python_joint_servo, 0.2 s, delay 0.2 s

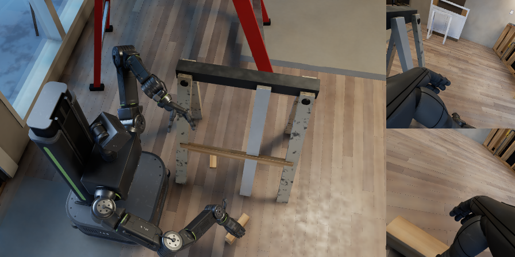R joints 72 16 -107 74 -146 60 -64, 611 -41 135, 11 22 -97, 89 -45 0, 76, tips 13 -5 105, 17 84 106, 3 83 106, -10 84 103, -23 82 89. L joints 25 131 31 128 135 -46 102, 335 119 720, 25 -80 -55, -92 -37 12, 81, tips 13 10 103, 18 -89 104, 3 -90 105, -11 -90 102, -24 -88 86. Torso joints 72. Camera 613 -661 2098, -14 49 -86, 98 21 -4
right.servo_j([1.262, 0.281, -1.860, 1.295, -2.547, 1.041, -1.121])
right.gripper.move(0.076)
right.move_thumb(0.013, -0.005, 0.105)
right.move_index(0.017, 0.084, 0.106)
right.move_middle(0.003, 0.083, 0.106)
right.move_ring(-0.010, 0.084, 0.103)
right.move_little(-0.023, 0.082, 0.089)
left.servo_j([0.440, 2.293, 0.544, 2.236, 2.350, -0.804, 1.773])
left.gripper.move(0.081)
left.move_thumb(0.013, 0.010, 0.103)
left.move_index(0.018, -0.089, 0.104)
left.move_middle(0.003, -0.090, 0.105)
left.move_ring(-0.011, -0.090, 0.102)
left.move_little(-0.024, -0.088, 0.086)
torso.move(0.072)

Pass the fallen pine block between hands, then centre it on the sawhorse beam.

right.servo_j([1.182, 0.225, -1.880, 1.167, -2.607, 0.969, -1.085])
right.gripper.move(0.066)
right.move_thumb(0.013, 0.000, 0.105)
right.move_index(0.017, 0.079, 0.106)
right.move_middle(0.003, 0.084, 0.105)
right.move_ring(-0.010, 0.079, 0.103)
right.move_little(-0.023, 0.080, 0.090)
left.servo_j([0.440, 2.293, 0.543, 2.237, 2.349, -0.803, 1.774])
